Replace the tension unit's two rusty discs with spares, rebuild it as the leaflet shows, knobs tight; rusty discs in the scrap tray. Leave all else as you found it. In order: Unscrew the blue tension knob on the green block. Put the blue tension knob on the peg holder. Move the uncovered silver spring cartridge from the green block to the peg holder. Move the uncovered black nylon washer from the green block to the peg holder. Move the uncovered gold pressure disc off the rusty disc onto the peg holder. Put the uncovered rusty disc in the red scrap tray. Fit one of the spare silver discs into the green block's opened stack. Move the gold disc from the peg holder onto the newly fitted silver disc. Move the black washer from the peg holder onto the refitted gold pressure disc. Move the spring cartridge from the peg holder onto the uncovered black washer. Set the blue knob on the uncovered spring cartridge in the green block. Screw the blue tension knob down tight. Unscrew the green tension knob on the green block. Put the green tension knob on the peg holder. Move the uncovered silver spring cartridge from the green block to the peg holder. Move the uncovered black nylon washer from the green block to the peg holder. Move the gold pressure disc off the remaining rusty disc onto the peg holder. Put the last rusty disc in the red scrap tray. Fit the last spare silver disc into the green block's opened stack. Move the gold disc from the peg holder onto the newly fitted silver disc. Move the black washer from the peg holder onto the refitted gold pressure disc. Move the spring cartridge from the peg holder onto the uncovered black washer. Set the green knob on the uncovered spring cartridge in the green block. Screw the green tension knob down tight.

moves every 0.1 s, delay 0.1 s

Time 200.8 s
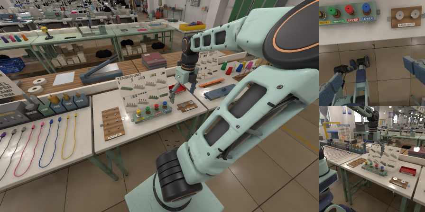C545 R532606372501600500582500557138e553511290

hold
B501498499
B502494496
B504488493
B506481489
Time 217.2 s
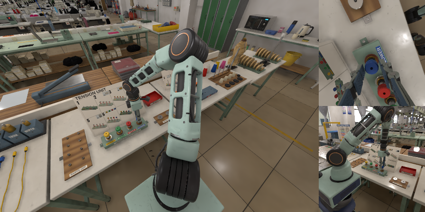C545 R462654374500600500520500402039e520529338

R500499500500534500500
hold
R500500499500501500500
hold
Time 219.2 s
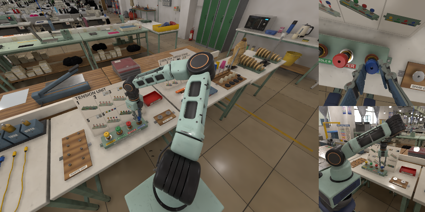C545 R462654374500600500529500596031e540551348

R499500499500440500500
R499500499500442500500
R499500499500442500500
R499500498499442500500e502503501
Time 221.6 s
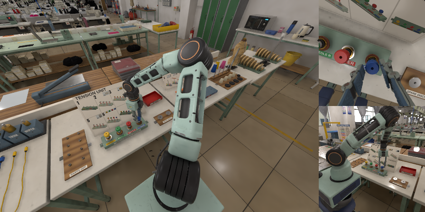C545 R462654374500600500555500584039e527535342

R500499500500559500500
R500499501500558500500e488490494
R500500500500559500500e495496498
R500500500500559500500e498498499
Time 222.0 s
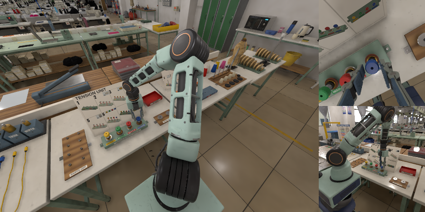C545 R462654374500600500598500521039e523531339

R501500500500559500500e499499499
R500500500500558500500e501500500
R500500500500559500500e500500500
R500500500500560500500e500500500
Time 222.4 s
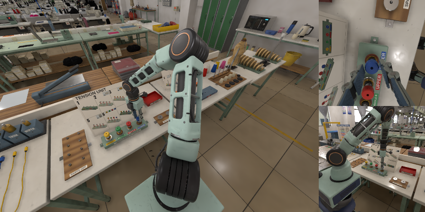C545 R462654374500600500569500428039e522531339

R500500500500559501500e498498498
R500500500500558501500
R500500500500553500487
R499500500500533500500
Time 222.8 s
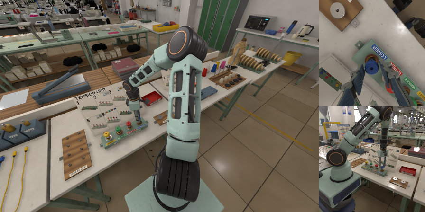C545 R462654374500600500490500401039e518528337

R499500500500512500500
hold
hold
hold
R501500499500475500500
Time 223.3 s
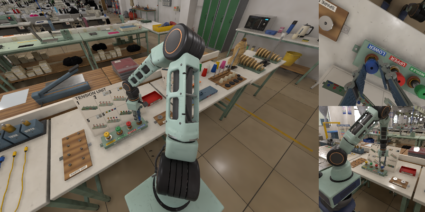C545 R462654374500600500479500402031e517527336

R501500499500450500500
R501500499500442500500
R501500499500441500500
R500500500500441500500
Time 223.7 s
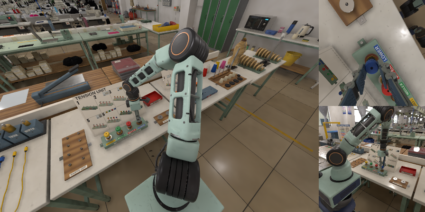C545 R462654374500600500547500412031e525533340

R500500500500440500500
R500500500500440500500
R500500500499442500500
R500500500499442500500
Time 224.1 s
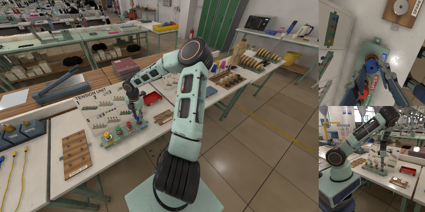C545 R462654374500600500598500483031e532540344

R500500500500441500500
R499500500500442500500
R499500500500441500500
R499500500500441501500
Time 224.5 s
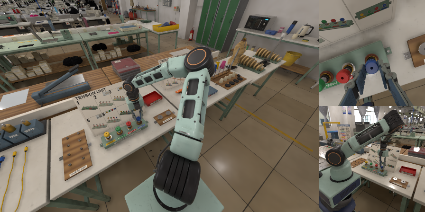C545 R462654374500600500582500557031e536546347

R499500500500441501500
R499500499500441500500
R498500499500441500500
R498500499500441501500
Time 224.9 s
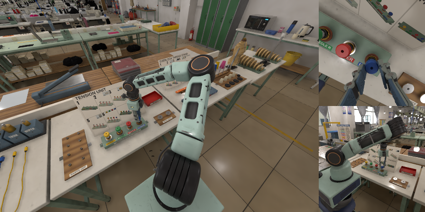C545 R463654374501600500495500600031e541555350

R498500498500441501500
R498500498500441501500e502504501
R499500498500442500500
R499500498500441500500e500503501
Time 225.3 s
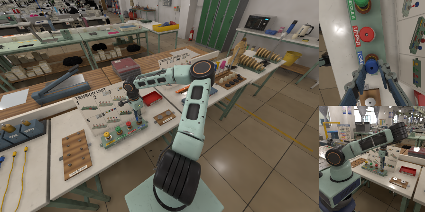C545 R462654375500600501419500559031e543558350

R499500498499441501500e500498499
R499500497499441500500
R499500497500445500500e499497499
R500500497499467500500e498492498
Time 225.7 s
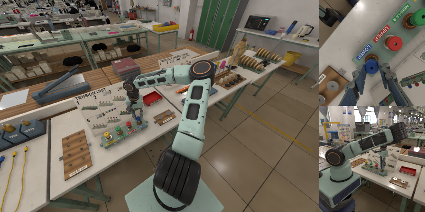C545 R462654375500600501401501484031e543559351

R500500498499493500510
R500500498499523500508
R500500498500547500500
R500500499500558500500
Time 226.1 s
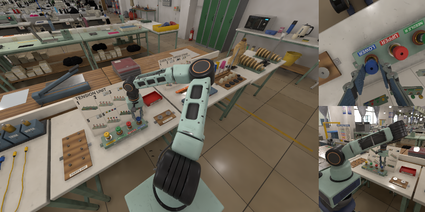C545 R462654374500600500402500480039e541554349

R500500500500559500500
R500500500499559500500
R500499500499558500500
R500499501500558500500
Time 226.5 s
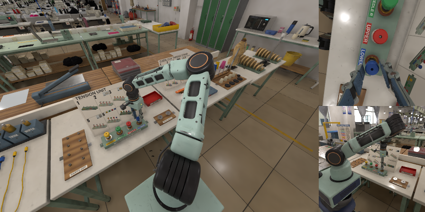C545 R462654374500600500423500564039e537547347

R500500500500559500500
R500500500500559500500
R500500500500558500500
R500500500500559500500e483481491
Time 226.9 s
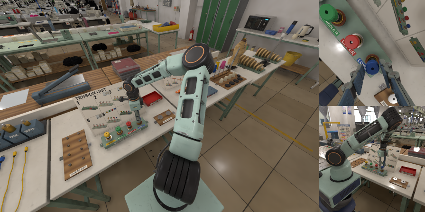C545 R462654374500600500502500600039e531539344

R500500500500559500500
R500499500500558500500
R500499500499557500500
R500499500499559500500e488490493
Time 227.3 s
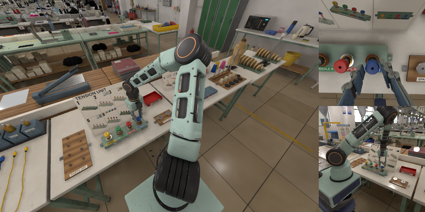C545 R462654374500600500579500561039e524532340

R500500500500559500500e492494495
R500500500500559500500e497497498
R501500500500559500500e500500500
R500500500500559500500e501501501
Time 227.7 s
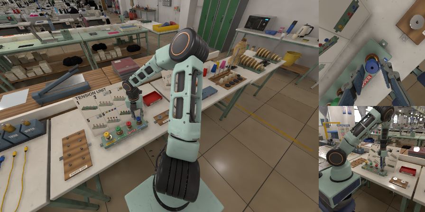C545 R462654374500600500599500487039e522530339

R500500500500559500500e500501500
R500500500500559500500e500500500
R500500500500559500500e498498499
R500500500500558500500
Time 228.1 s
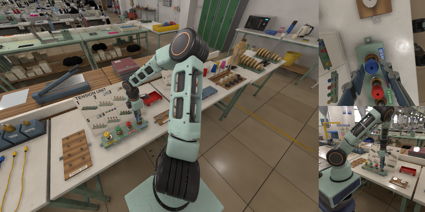C545 R462654374500600500542500409039e522530339

R500500500500555500487
R499500500500534500500
R500500500500512500500
hold
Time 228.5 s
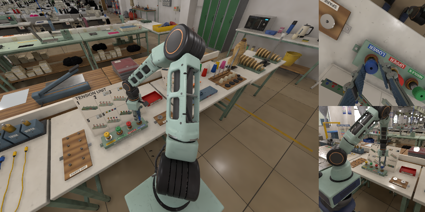C545 R462654374500600500480500402031e517527337

hold
hold
R500500499500475500500
R500500499500450500500
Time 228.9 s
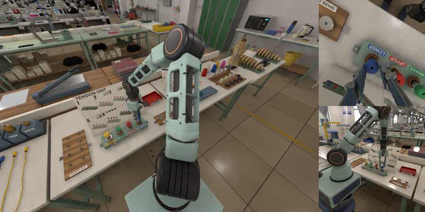C545 R462654374500600500494500400031e519528337

R500500499500442500500
R500500499500441500500
R500500500499441500500
R500500500499441501500
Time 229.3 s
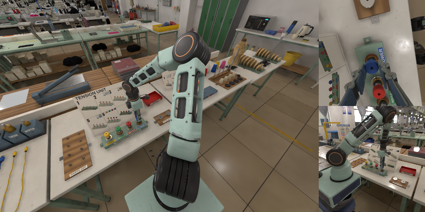C545 R462654374501600500574500433031e527535342

R500500500500442501500
R500500500500442500500
R500500500500442500500
R500500500500441500500
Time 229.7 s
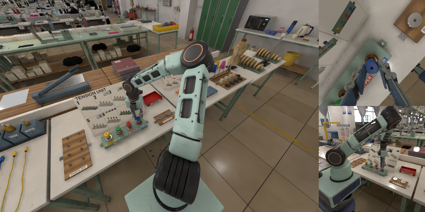C545 R462654374500600500599500516031e534542345

R499500500500441500500
R499500500500441500500
R499500499500442500500
R499500499500441500500
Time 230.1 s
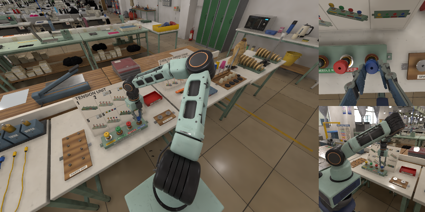C545 R462654374500600500549499587031e539550348

R499500499500441500500
R499500499500440500500
R499500499500441500500
R499500499500442500500
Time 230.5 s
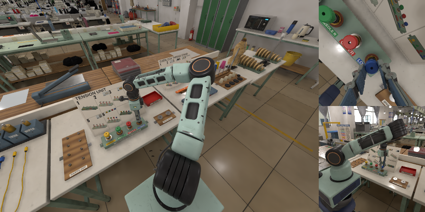C545 R462654374500600500473500596031e542555349

R499500498499442500500e502505501
R499500498500441500500
R499500498500441501500e501501500
R499499498499441501500e499497499
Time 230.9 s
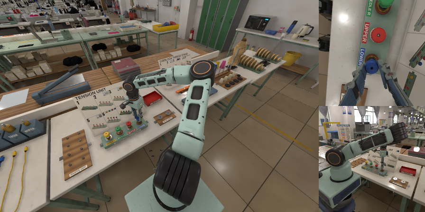C545 R462653374500600501404500528031e543558350

R499499498499442500500
R499499498500445500500e498497500
R500499498500465500500
Re499494498
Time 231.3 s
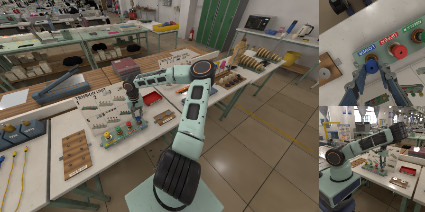C545 R462653375500600501410500456031e543557350

hold
hold
R500493499
R497485497499503500500
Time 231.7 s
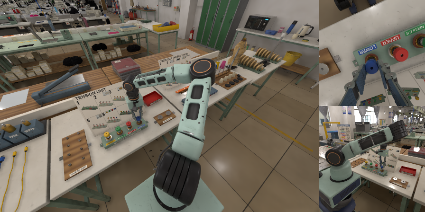C545 R462653374500600501411500455031e543556350

R487482491499516500500
R474484486500530500500
R461488480500536499500
R454491475500537500500
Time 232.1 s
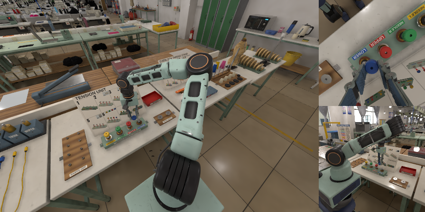C545 R452645368500600500400500492031e533549349

R451494473500538500500
R452496473500537500500
R451498473500537500500
R450499473500538501500
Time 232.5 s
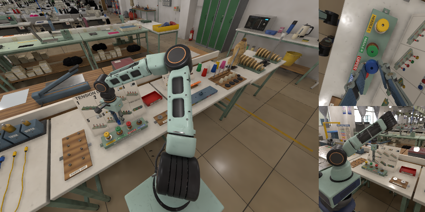C545 R433643358501600500408501540031e518544349

R451500473500538501500
R452502473500537501500
R451505473500538500500
R453507474500536500500
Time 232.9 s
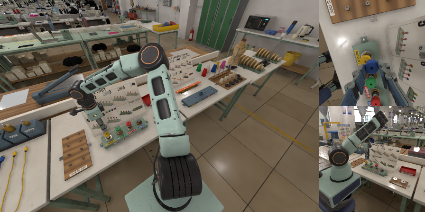C545 R409644344501600500452501587031e490542345

R466507481500527501500e468507493
R479506488500518501500e485517504
R484506491500514501500e493530514
R484507491500513501500e494542519
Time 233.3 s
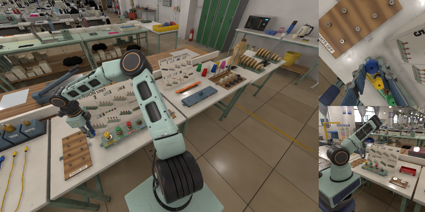C545 R397647337501600500482500598031e479550346

R484507490500512500500e493557521
R486506491500511500500e494579522
R491504496500508500500e496568514
Re498535505
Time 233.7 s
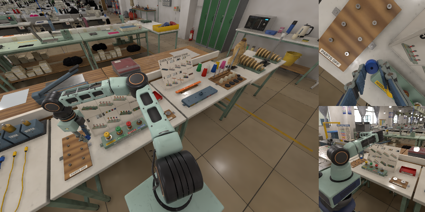C545 R391649334500600499497501600031e477572353

R500500500501501500500
hold
hold
hold
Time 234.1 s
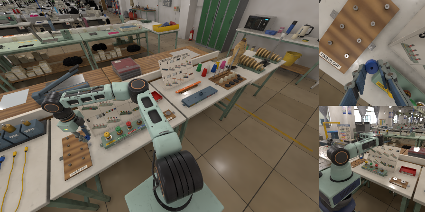C545 R391649334500600500500500600031e477580354

R504494497500503500500e504489500
R509487493500507500500e509477500
R515479488500509500500e513464498
R519473484499509500500e516455495
